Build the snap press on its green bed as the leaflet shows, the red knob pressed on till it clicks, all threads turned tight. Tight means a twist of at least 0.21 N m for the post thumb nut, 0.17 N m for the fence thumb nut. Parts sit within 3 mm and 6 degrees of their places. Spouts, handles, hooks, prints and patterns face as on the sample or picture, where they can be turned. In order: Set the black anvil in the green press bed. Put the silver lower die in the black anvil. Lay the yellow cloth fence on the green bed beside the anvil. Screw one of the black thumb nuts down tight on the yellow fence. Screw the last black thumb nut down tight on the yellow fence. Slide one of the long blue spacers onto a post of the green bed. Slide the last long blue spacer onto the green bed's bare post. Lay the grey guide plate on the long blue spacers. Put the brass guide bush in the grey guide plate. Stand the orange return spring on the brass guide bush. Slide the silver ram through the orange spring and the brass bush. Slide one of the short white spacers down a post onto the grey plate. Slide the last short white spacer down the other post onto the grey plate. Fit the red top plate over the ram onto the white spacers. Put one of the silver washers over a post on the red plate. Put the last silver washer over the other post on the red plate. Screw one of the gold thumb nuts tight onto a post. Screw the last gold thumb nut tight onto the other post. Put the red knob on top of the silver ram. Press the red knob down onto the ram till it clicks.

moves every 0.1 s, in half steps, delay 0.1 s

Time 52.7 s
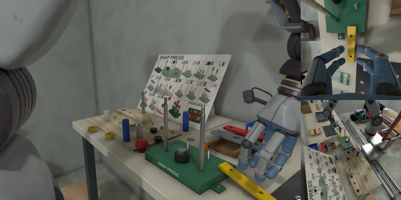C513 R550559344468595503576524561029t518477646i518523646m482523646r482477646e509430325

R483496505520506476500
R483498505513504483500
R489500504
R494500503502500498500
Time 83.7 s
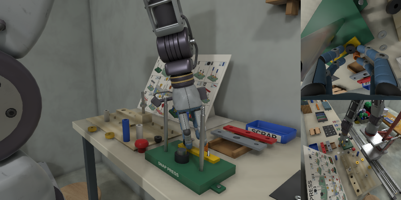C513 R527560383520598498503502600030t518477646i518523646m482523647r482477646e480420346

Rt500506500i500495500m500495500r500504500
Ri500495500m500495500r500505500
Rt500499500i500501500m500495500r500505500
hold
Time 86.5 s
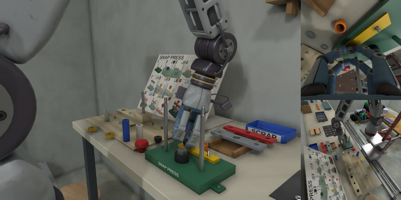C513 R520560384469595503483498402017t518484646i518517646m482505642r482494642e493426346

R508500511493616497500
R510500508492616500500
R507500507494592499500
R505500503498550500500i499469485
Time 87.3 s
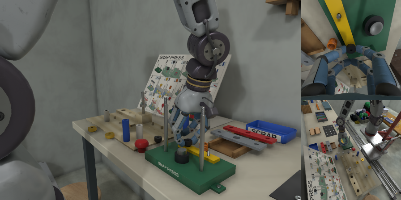C513 R522560387486596523407494465017t518484646i518517647m482505642r482494642e489422340

R498500500498500500500t500505498i500491497m500495498r500505498
R498498500t500499500i500501500m500501500r500499500
hold
R500498500500494500500i500501500
R501496496502470502500t500500499i500501500m500500499r500499500
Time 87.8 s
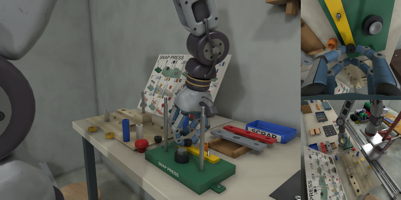C513 R522560387486596523406494465021t518482647i518519647m482507643r482492643e488422340

R504494491504442501500t500498500i500503500m500502500r500498500
R510496488504412501500t500494499i500505499m500510501r500491501
R512500489506390501500t500495500i500504499m500513503r500489502
R509502492507380503500t500498500i500502499m500512503r500489503
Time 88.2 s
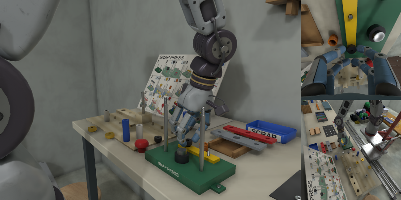C513 R523559386478596518425495434027t518479646i518522647m482509643r482490643e491423341

R503502495507378503500i500499500m500508503
R499500496506380501500i500499500r500495501
R499500496508380500500r500497501
R499500496509378502500m500501500
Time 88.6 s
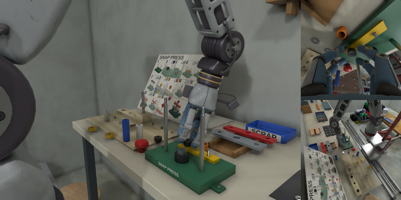C513 R524560384469595499499498400030t518477646i518523646m482521646r482479646e495427347

R502500498507378503500m500501500
R502500498506380501500
R502500500506380501500
R502500500506378501500
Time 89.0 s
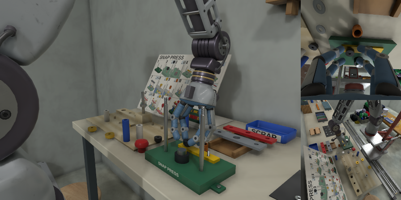C513 R524559383477595480574503433030t518477646i518523646m482522647r482477647e493429352

R504500499507378503500
R504500499509380502500
R504500501509380502500
R502500500506378501500
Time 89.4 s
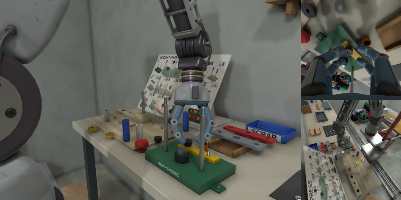C513 R525560382497596473599506511030t518477646i518523646m482523647r482477647e487426354

R502500500506378501500
R504502499506380501500
R506502499507382503500
R506504501507398503500
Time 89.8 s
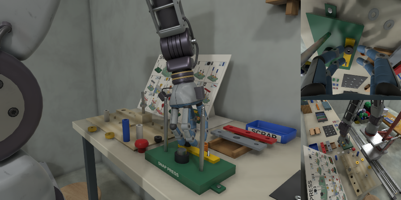C513 R526560383515597484558505582031t518477646i518523646m482523647r482477647e481422350

R504506501504420501500
R502504502502454500500
R502502500502482500500
hold
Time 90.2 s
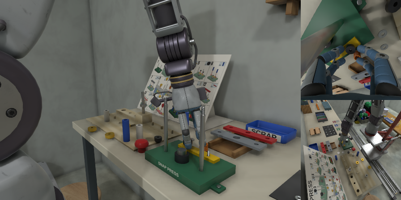C513 R527561383520598497504502600030t518477646i518523646m482523647r482477647e480420346

R500500500500500500500
hold
hold
Rt500503500i500497500m500497500r500503500
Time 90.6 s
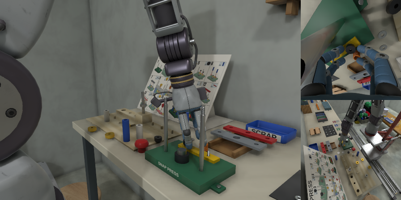C513 R527561383520598498503502600030t518477646i518523646m482523647r482477647e480420346

Rt500506500i500493500m500495500r500505500
Rt500506500i500490500m500495500r500505500
Ri500495500m500495500r500505500
Rt500499500i500501500m500495500r500505500
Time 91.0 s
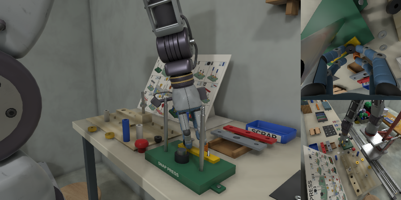C513 R527561383520598498503502600021t518481647i518518647m482518647r482481647e480420346

Rt500501500i500498499m500498500r500502500
Rt500509497i500486495m500490496r500510496
Rt500517494i500475490m500481491r500519491
Rt500522490i500469485m500475486r500526486
